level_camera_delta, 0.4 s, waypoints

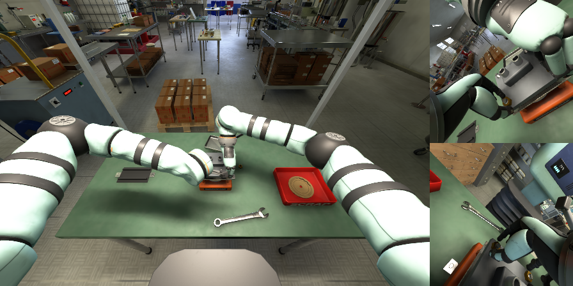R 56 478 300, 0 100 0, -3 0 -100, 12, tips 13 22 105, 13 57 105, 5 37 62. L -51 478 301, 0 100 0, 14 0 -99, 12, tips 13 -22 105, 13 -57 105, 6 -36 62. Base. Head 0 42. Camera 598, 0 73 69, 100 0 0

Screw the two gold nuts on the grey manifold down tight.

R500501501500501500488t500509498i501490498m500500499 L500500500499500501488t500490498i501510498m500500499 B500500500
